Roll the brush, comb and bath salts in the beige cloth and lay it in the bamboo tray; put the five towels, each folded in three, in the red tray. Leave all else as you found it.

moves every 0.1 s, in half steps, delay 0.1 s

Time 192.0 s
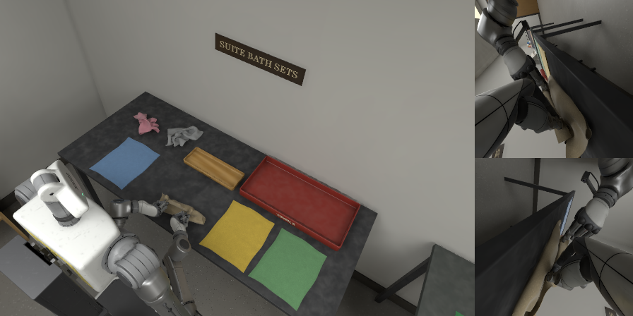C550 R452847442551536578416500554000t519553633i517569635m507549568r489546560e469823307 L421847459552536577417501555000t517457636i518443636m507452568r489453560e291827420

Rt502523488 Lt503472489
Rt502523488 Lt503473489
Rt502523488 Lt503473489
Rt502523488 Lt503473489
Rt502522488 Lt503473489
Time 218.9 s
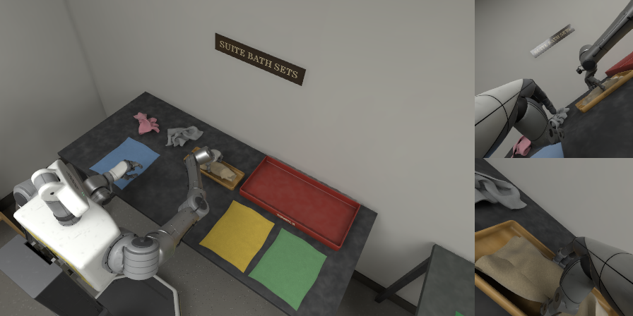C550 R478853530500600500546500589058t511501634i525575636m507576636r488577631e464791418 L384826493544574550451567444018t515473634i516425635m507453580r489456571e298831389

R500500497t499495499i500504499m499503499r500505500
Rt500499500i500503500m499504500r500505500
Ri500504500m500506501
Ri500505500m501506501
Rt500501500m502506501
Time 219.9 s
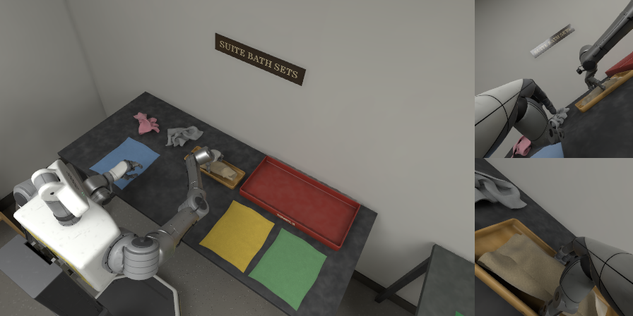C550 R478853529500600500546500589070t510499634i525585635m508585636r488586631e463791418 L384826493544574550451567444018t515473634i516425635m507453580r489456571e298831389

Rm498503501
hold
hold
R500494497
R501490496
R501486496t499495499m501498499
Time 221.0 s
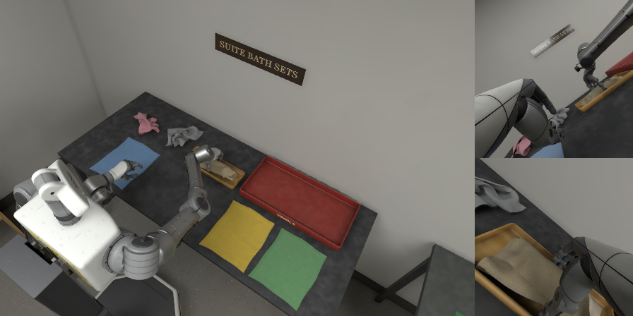C550 R478849530500600500546500589074t510495633i525585636m507585636r488586632e465791418 L384826493544574550451567444018t515473634i516425635m507453580r489456571e297831388

R500454492503498500500t500503500m499500500 L501498496499502501500
R498446487504498498500t501504500e529498487 L503496494
R494440472506500497500t501504501e538508472 L506496494
R488438455508500497500 L511498491499500501500
R487452441510500496500m500501499 L512498490
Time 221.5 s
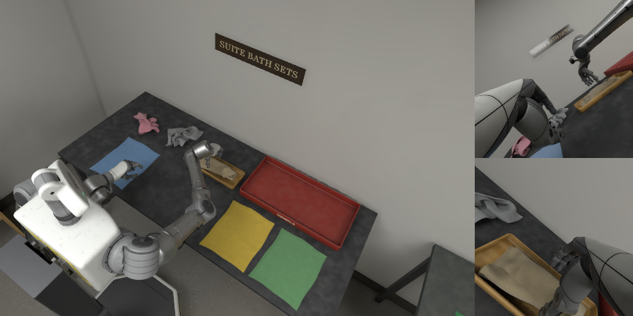C550 R477835526502600504545495589071t510498633i525585636m506585636r488586632e475793411 L384826492544575549450566444018t515473634i516425635m507453580r489456571e298831389

R486470437511500494500t500501500 L514496488497498503500
R484486432511500494500t500501500 L517498488496498504500
R483496428513498495500 L521498487494500506500e512504514
R483500423514496494500 L522498485494500506500e506504520
R483500417514498494500 L524498484496500504500e510506518
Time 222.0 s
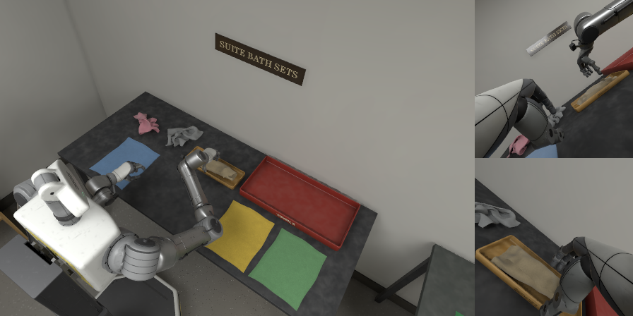C550 R473828511507599515544483588070t510500634i525585636m506586635r488586632e480803397 L388826490542578547449563442018t515473634i516425635m507453580r489456571e301832389

R481500410513498493500 L526500481494500503500e512508520
R481500404513498493500 L531500479493500504500e510506524
R481502399514498494500 L533500479494500506500e519506518
R481502393514498494500 L536500477494500506500e522506518
R480502387514498494500e506532392 L538502475496500504500e518506525
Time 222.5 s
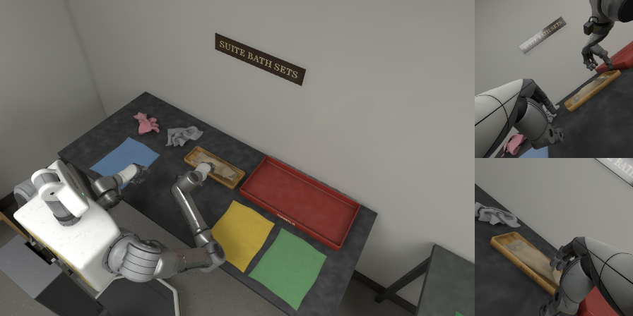C550 R469828489513595529541468585070t510500634i525585636m506586635r488586632e483815374 L396826485538582543446558438018t515473634i516425635m507453580r489456571e304834394

R480504387513498493500e503526390 L539504476496500504500e515506531
R479504394511498494500e498520393 L538502478496500504500e515504531
R481502404510498496500e493514400 L535502478496500504500e519504524
R482502414508498494500e491510408 L529502481496500504500e516504524
R487504424507498496500e491506420 L525502482e509504528
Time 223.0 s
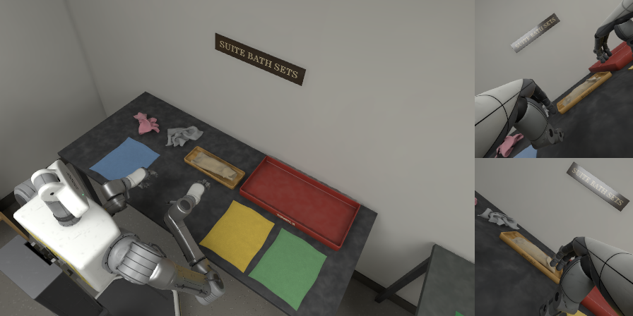C550 R465828461518590540538456582070t510500634i525585636m506586635r488586632e484822346 L406827479534585540444553436018t515473634i516425635m507453580r489456571e309835399

R489504437506500497500e493502432 L521500487497500500500e509502522
R489502451504500498500 L517500488497500500500e514502511
R491502461504500498500 L512498490499500501500e512500511
R494502469 L510500493499500501500e503500517
R495500482 Le500500514
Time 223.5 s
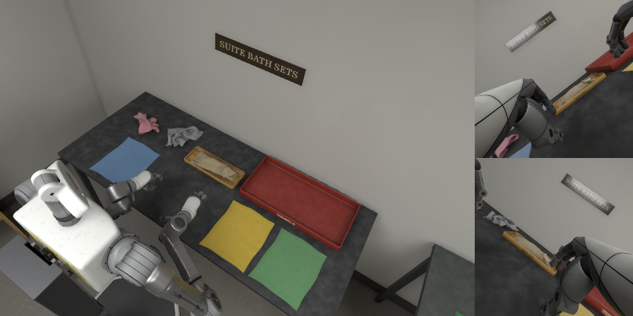C550 R463828446520587546536450579070t510500634i525585636m506586635r488586632e482822328 L411828476533586538444550434018t515473634i516425635m507453580r489456571e312836403

hold
hold
hold
hold
Rt500499500i499504501m500495498r500499500
Rt499496500i497512501m499481488r500484494
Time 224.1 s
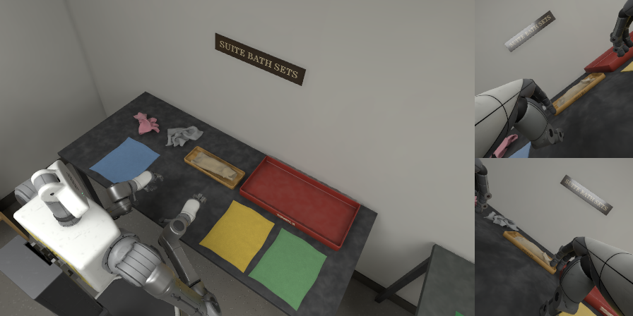C550 R462828444520587546536450579070t510500634i525586636m506586635r488586632e481822326 L412828476533587538444550434018t515473634i516425635m507453580r489456571e311836405

Rt499493500i495521500m499467469r500463475
Rt499492499i495520498m500468455r500461454
Rt499494499i495511498m501483462r499475453
Ri496506498m501494478r500494469
Rm501499491r501500485
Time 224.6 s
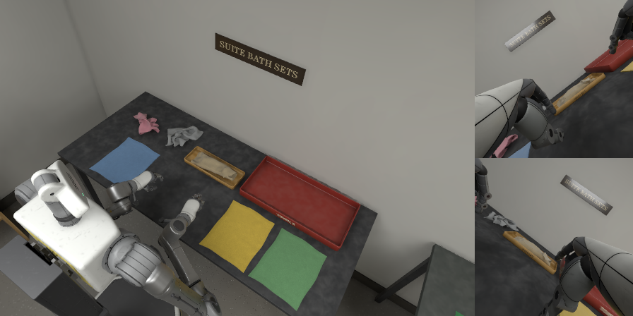C550 R462828444520587546536450579072t509490633i518609635m506548586r488543582e481822326 L412828476533587538444550434018t515473634i516425635m507453580r489456571e311836405

Rr501501493
Ri500501500
hold
B499497500
B497489500
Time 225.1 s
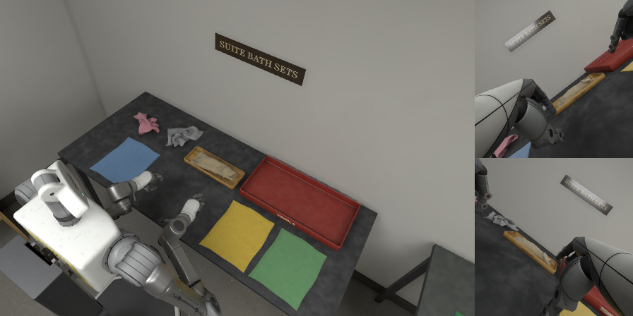C550 R462828444520587546536450579074t509489633i516612634m507547581r489544571e481822326 L412828476533587538444550434018t515473634i516425635m507453580r489456571e311836405

B495478499
B493467499
B491457499
B489449498
B487443498
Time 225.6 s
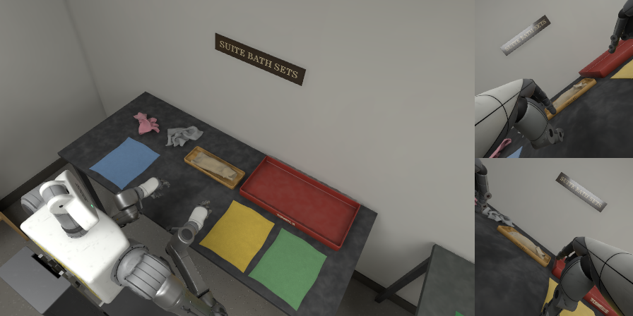C550 R474828433520587546536450579074t509489633i516612634m507547581r489544571e491822316 L424828464533587538443550434018t515473634i516425635m507453580r489456571e321836396

B485438498
B485434498
B484432497
B484433497
B485435498
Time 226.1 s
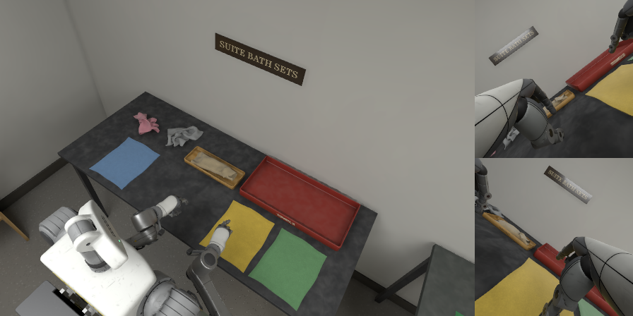C550 R499828407520587545537450578074t509489633i516612634m507547581r489544571e514822292 L449828439533587537443550435018t515473634i516425635m507453580r489456571e345836372

B486438498
B487444498
B489451498
B491460499
B493469499
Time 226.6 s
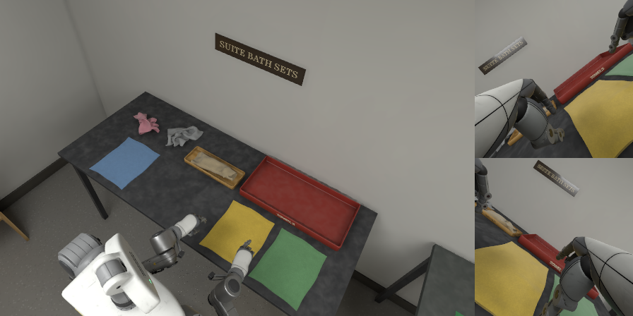C550 R523828383520587546538450578074t509489633i516612634m507547581r489544571e539822265 L473828416533587537442550435018t515473634i516425635m507453580r489456571e371836347

B495479499
B498490500
hold
hold
hold
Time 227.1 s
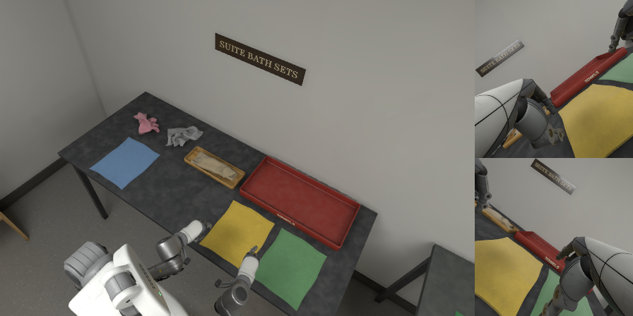C550 R526828380521587545537450578074t509489633i516612634m507547581r489544571e543822261 L476828412533587537442550435018t515473634i516425635m507453580r489456571e375836343

hold
hold
hold
hold
hold
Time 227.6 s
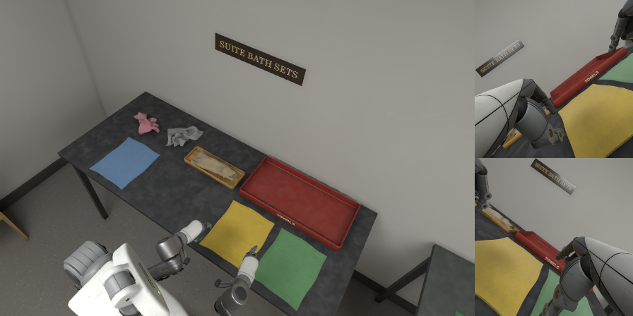C550 R526828379521587545537450578074t509489633i516612634m507547581r489544571e543822261 L477828412533587537442550435018t515473634i516425635m507453580r489456571e375836343

hold
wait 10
R494504497t501506501i500493501 L496504496t499504500i500496500
R493512496t501508501i500491501 L494512494t499508500i500493500
R489522495i500492501 L490522493t498510500i500490500
R486530492501500499500t501504500i500495500 L486530492501500499500t498511500i500489500
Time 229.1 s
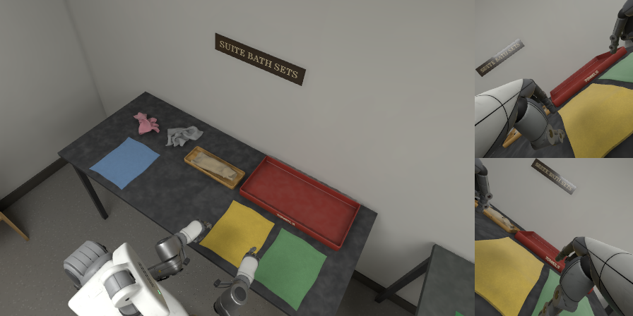C550 R525830379521587545537450578063t510496634i516604635m507547581r489544571e541823260 L476830411533587537442550435026t514479634i516420635m507453580r489456571e373835341

R480538492t501504500 L481538488t498511500i500489500
R477546489501500499500t500501500i500499500e475508479 L480546486501500499500t498511500i500489500
R476550491503500500500t500506501i500495501m500500499r500500499e475508479 L480550486503500497500t498511500i500489500
R479550491504500498500t500501500i500499500r500499500e475508479 L481550488
R481546491t500502500i500498500r500499500 L483548489
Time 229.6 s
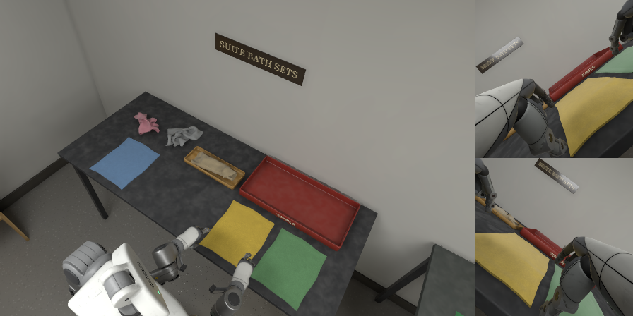C550 R520842377522586547537448577055t511502634i516599636m507547580r489544571e535825254 L471841408534586539443552436052t511496634i516402635m507453580r489456571e366833330

R483544492501500499500t500506500i500494500m500500498r500500499 L484544490503500497500
R486542495501500499500t500513500i500487500m500500496r500500497 L487542490e494492463
R487538496t500499500i500503500m500500501r500501501 L488538492501498499500e492494479
R491536495501500499500 L491536495501498499500e490494493
R494532497503500500500r500500502 L494534497e496496490
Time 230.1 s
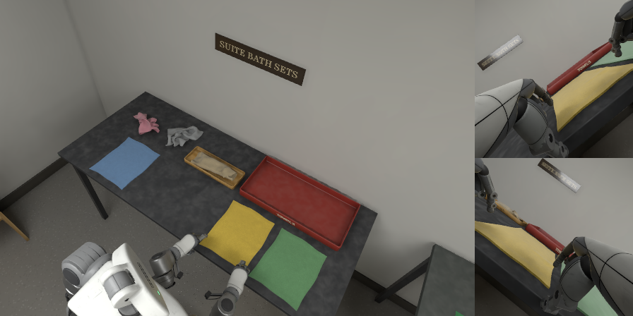C550 R517852376523585548536447576043t512510635i516590636m507547577r489543569e530827252 L469852406535585540444553437055t511498634i516400635m507453580r489456571e364832324

R496528499 L497530497501500499500e501498490
R499526499 L499524499e500500494
R499522499 L499520499e499500501
R500516500 L500516500e499500504
R500510500 L499512501e500502503
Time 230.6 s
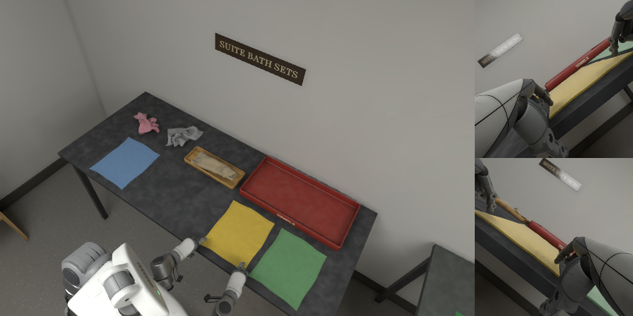C550 R517860376523584549536446576055t511502634i516600636m507547580r489543571e528827251 L468859406536584541445554437055t511498634i516400635m507453580r489456571e364831322

R500508500 L499508501e501502501
L500506500
R500502500
R500502500i500499500
hold
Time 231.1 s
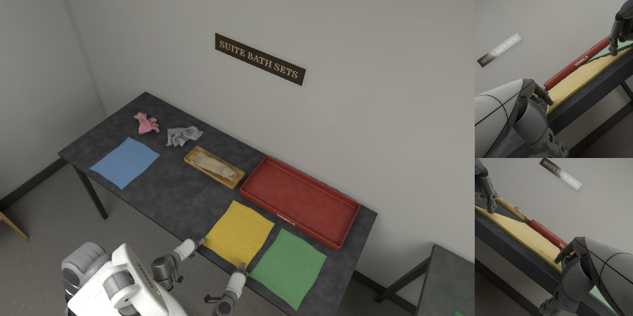C550 R517862376523584549536446576056t511502634i516601636m507547580r489543571e528828251 L468862407536584541445554437056t511498634i516399635m507453580r489456571e365832322

Ri500498500
Li500502501
hold
Ri500497500 Li500503501e484498526
Le469496550
Li501504500e462496566
R499502499501500499500 Le466494562
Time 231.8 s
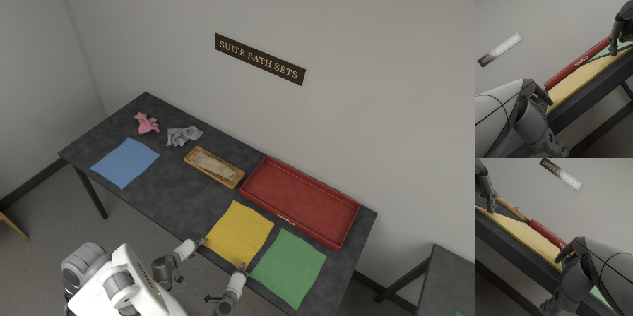C550 R517862376523584549536446576056t511502634i516601635m507547580r489543571e528828251 L468862406536584541445555437056t511498634i516398636m507453580r489456571e360831330

R497502497i500496501 L497504497501500499500e480496533
R497504494501500499500 L496506496i500504500
R494506489506500497500 L493506490504500496500e495498485
R491506486507500496500 L491504489507500493500i500506501e497496472
R490506485510500496500i500494501 L490504488510500493500i500506501
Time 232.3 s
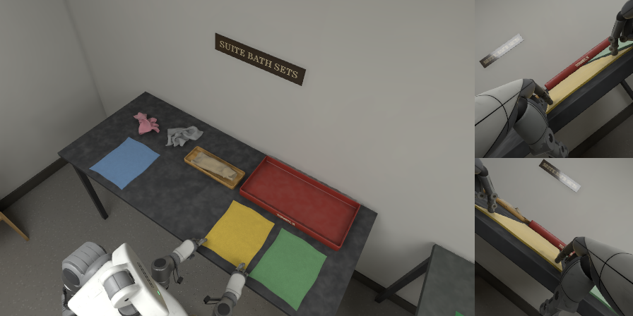C550 R516862375525582551536443574056t511502634i516602635m507547580r489543571e527828250 L468862406537582543446557438056t511498634i516398635m507453580r489456571e357830332

R487508482511500494500 L488508483511500491500
R487510479514500494500i501494501 L487508479510500490500e493492461
R485510478515500493500i501493501 L485512478510502490500e480490489
R485510478515500493500 L485516478512502490500e462488528
R485510481515498493500i500493501 L487514479511502488500e456486555
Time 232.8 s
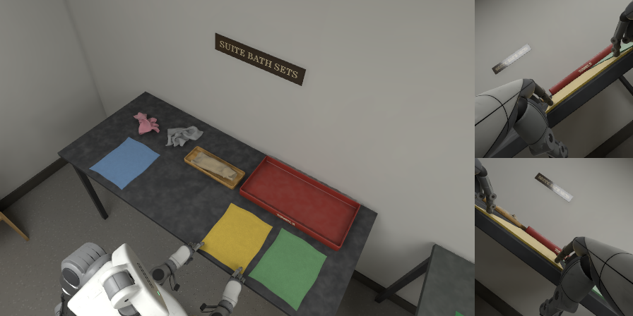C550 R514864371529574560532433567056t511502634i516602635m507547580r489543571e525827246 L465863402544574551451567444056t511498634i516399635m507453580r489456571e355829323

R487510482513498493500 L487510482511502488500i500507501
R488510483511500494500i500493500 L488508483510502490500
R488508483510500496500 L491508486508500491500
R488506486508498497500i500492500 L493506487506500494500i501508501
R493506490506498497500 L493506490504502496500i501508501
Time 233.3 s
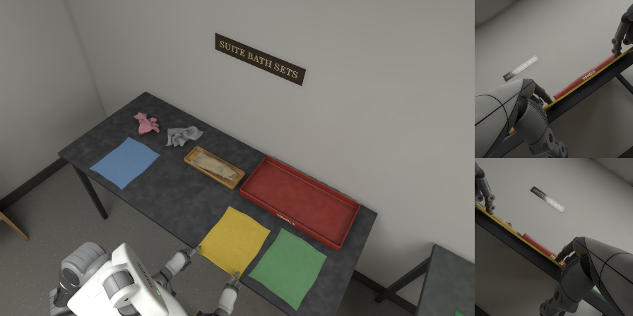C550 R510865366533563570527423557056t511502634i516601635m507547580r489543571e526826244 L462865397551563558459577452056t511498634i516398635m507453580r489456571e347826336

R497506494503500497500 L496504493i501509501
Ri501492501
L499502499501500501500
Li501510501
Ri501491502
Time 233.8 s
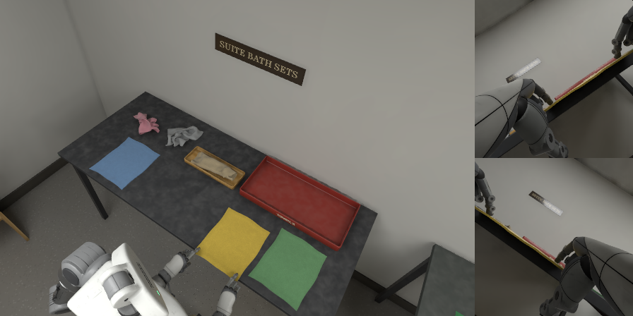C550 R510865366534561571526421555056t511502634i516601635m507547580r489543571e526826244 L462865396552561560460579455056t511498634i516399635m507453580r489456571e346825337

Ri500494501 L500502500t500499500i500505501
R500500500t500503500i500497501 L501500501t501496500i500502501
R501498501i500499500 L501498501i500501500
R501496501 L503496503t501496500i500501500
R501494501t500503500i500499500 L503494503t501496500i500499500
R501492501 L501494501t501496500i500499500
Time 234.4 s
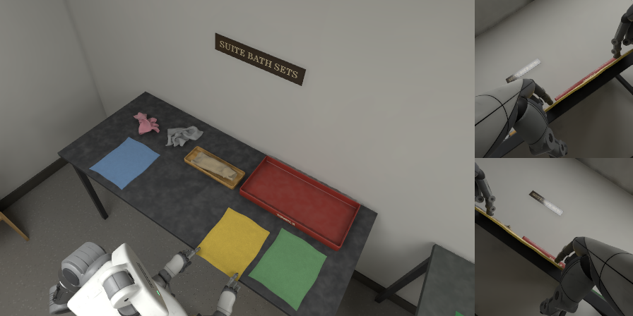C550 R510865366534562571526421556053t511505634i516601635m507547580r489543571e526826244 L462865397552561559459579454052t511494634i516399635m507453580r489456571e346826337

R500492500 L500492500t501496500
R499494501t500503500 L501492501t501496500
R499494501 L503494500t501496500
R500492503 L503494500t501496500
R501494501t500502500 L501494501t501497500
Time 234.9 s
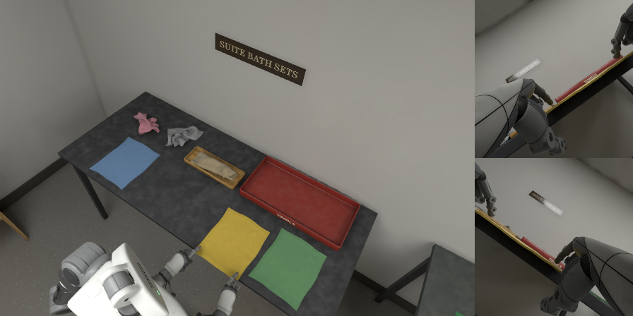C550 R510863366534562571526421556049t512509634i516600635m507547580r489543571e526826244 L463863397552561559459579454046t512488634i516398635m507453580r489456571e346826336

R500494500t500502500 L501492501t500497500
R500492500t500502500 L500492500i500501500
R500492500t500502500 L500494500t500498500
R499494501t500502500 L501494501t500498500
R500494503t500502500 L503492503
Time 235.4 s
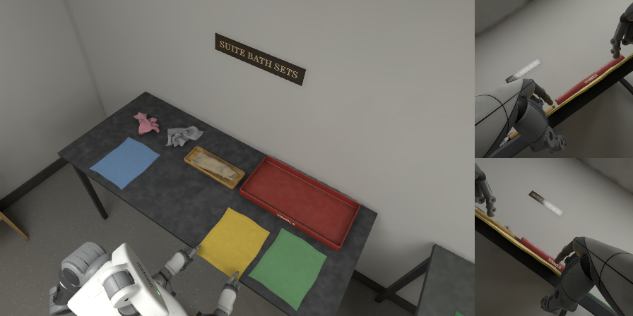C550 R510862367534562571526421556047t512511634i516600635m507547580r489543571e526826244 L463862398552561559459579454042t513484634i516398635m507453580r489456571e346826336

R502494504t500502500 L501492501
R501494501 L501494501t500499500
R501494501t500502500 L501494501
R501494501 L503494503
R500492503t500502500 L503494503i500505501
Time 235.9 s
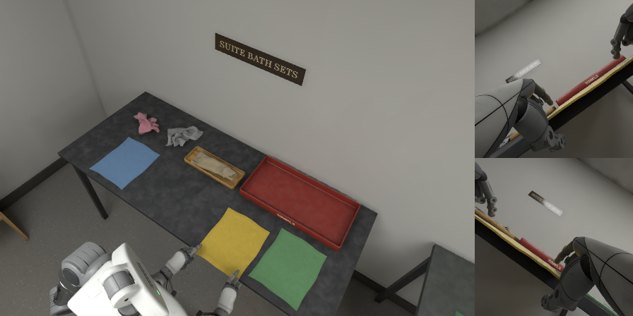C550 R511860368534562571526421556044t512514634i516600635m507547580r489543571e526826244 L464860399552561559459579454041t513482634i516399635m507453580r489456571e347826336

R500492503 L503494503t500493499i501513501m500500497r500500498
R502494504 L501492501t500501500i500503500m500500501r500501500
R502494504t500501500 L501492501t500500501i500502499m500500501r500500501
R500492503 L501494501t500501500i500501499r500500501
R501492501 L503494503t500500501i500504500
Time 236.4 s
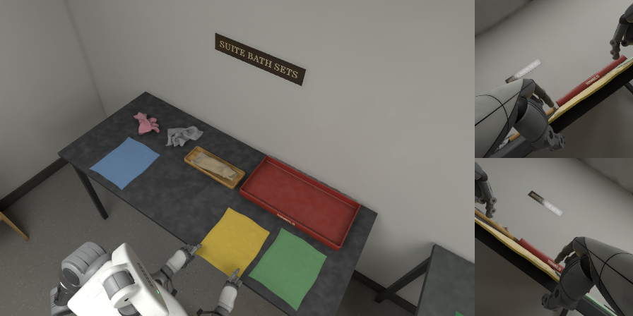C550 R511859369534562571526421556043t513515634i516600635m507547580r489543571e526826245 L465859400552561559459579454036t513481634i517406635m507453580r489456571e348826336

R501494501 L503492503t500499500i500506500
R501494501 L501492501t500499500i499506500
R500494503t499496499 L501494501
Rt500502500i501493501m500500499r500500499 Li500505500
R500498500t500498500i500498500m499500500r500501500 Lt500499500i500505500
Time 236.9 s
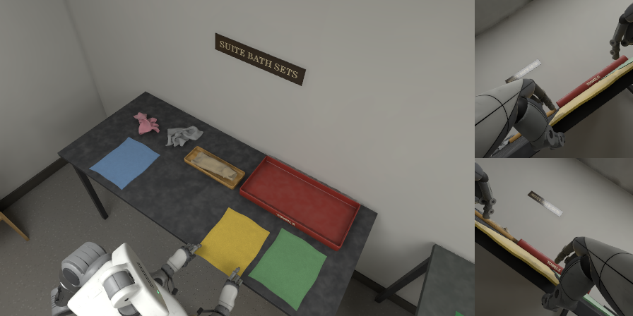C550 R511858370534562571526421556044t512514634i516600635m507547580r489543571e526826245 L465858400552561559459579454030t514480634i516414635m507453580r489456571e348826335

Rt500502500i500496500r500501500 Lt500498500i500505500
Rt500501500i500497500m500500501r500500501 Lt500497500i500505500
Ri500496500 Lt500496500i500505500
Ri500496500 Lt501496500i500505500
Rt500501500i500496500 Lt501496500i500505500
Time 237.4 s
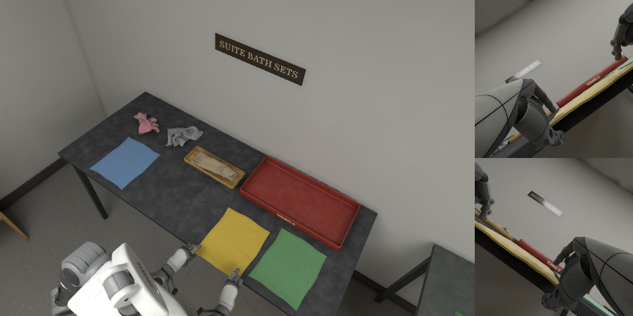C550 R511857370534562571526421556039t513515634i516593636m507547581r489544572e526826245 L465858400552561559459579454023t514476634i516421635m507453580r489456571e348826336

Ri500496500 Lt501496500i500505500
Ri500496500 Lt501496500i500505500
Ri500496500 Lt501496500i500505500
Rt500496500i500495500 Lt501496500i500505500
Ri500495500 Lt501496500i500505500
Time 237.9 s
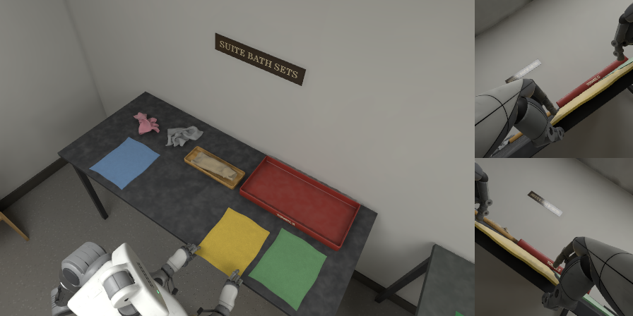C550 R511857370534562571526421556035t513516634i516587636m507547581r489544572e526826245 L465858400552561559459579454014t515470634i516428636m507453580r489456571e348826336

Ri500495500 Lt501496500i500505500
Ri500495500 Lt501496500i501505500
Rt500499500i500494500 Lt501496500i501505500
Ri500494500 Lt501496500i501505500
Ri500494500 Lt501496500i500506500
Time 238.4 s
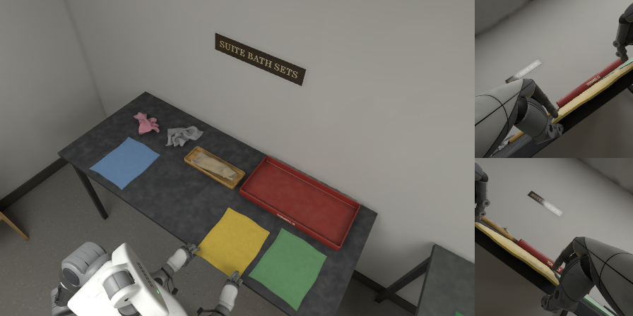C550 R511857370534562571526421556035t512512634i517578636m507547581r489544572e526826245 L465858400552561559459579454003t516464634i517436636m507453580r489456571e348826336

Ri500494500 Lt501496500i500506500
Ri500494500 Lt501496500i501507499
Ri500494500 Lt501496500i501509499
Ri500494500 Lt501495500i501504499
Ri500494500 Lt501494500i500504499
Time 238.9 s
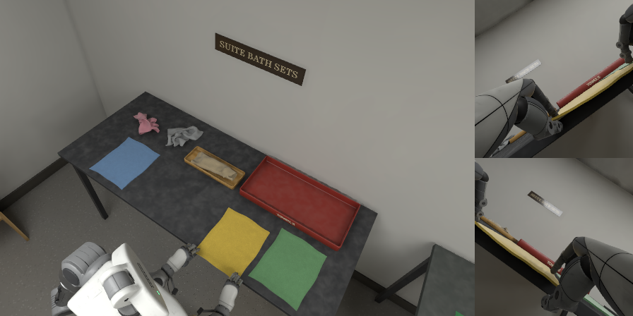C550 R511857370534562571526421556030t512512634i517569636m507547581r489544572e526826245 L465857400552561559459579454000t517460635i517438637m507453580r489456571e348826335

Ri500494500 Lt501493500
Ri501493500 Lt501493499
Ri501493500 Lt501492499i501508498
Ri501493500 Lt502487495i503517495m500500498r500500499
Ri501491499 Lt502479492i504525491m500500496r500500497
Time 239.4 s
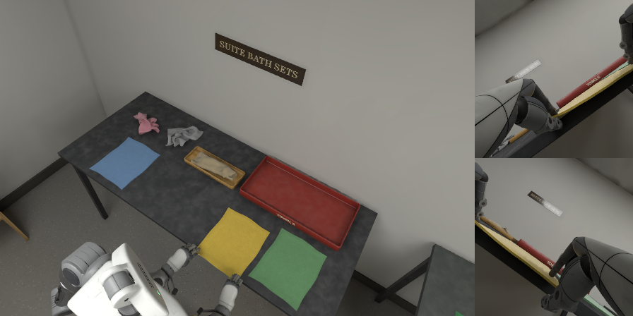C550 R511857370534562571526421556027t512512634i517563637m507547581r489544572e526826245 L465857400552561559459579454000t517457636i517437637m507453580r489456571e348826336

Ri501490498 Lt503475489i505530488r500500497
Rt501507500r500500499 Lt503476490m500500497r500500497
Rt502516499i503484495m500500497r500500497 Lt502479491i497526489m500500497r500500497
Rt501505500i501496499m500500499r500500499 Lt503479491i501526489m500500497r500500497
Rt500503500r500500501 Lt503477491i503527489m500500497r500500497
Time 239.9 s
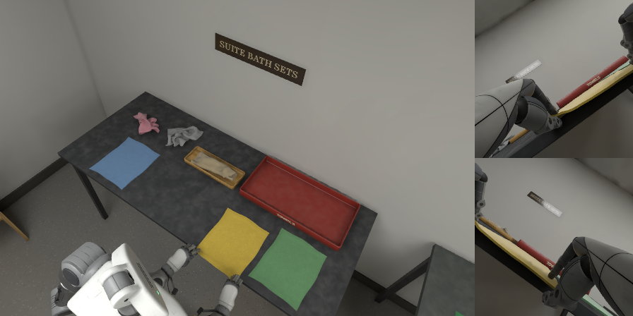C550 R511857370534561571526421555014t514522634i518557636m507547579r489544570e526826245 L465857400552561559459579455000t518454635i518439637m507453575r489456567e348826336

Rt500502500m500500501 Lt503477490i505527489m500500497r500499497
Rt501507500m500500501 Lt503477490m500500497r500499497
Rt501508500 Lt503476490m500500497r500499497
Rt501507500i500497499 Lt503476490m500500497
Rt501506500 Lt503476490m500499497r500499498
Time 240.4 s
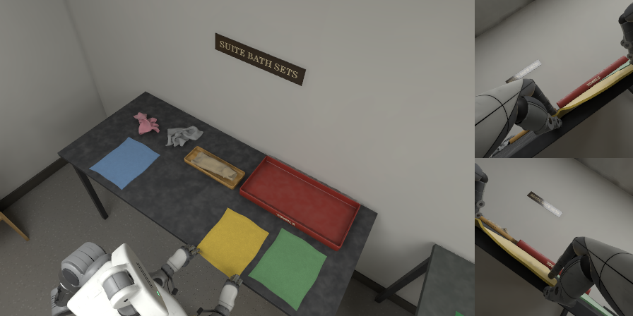C550 R511857370534561571526421555009t515528634i518558636m507547580r489544572e526826245 L465857400552561559459579455000t518455635i517440637m507453570r489455562e348826336

Rt501506500 Lt503476490
Rt501505500 Lt503476490r500498499
Rt501505500 Lt503476490
Rt501505500 Lt503476490
Lt503476490
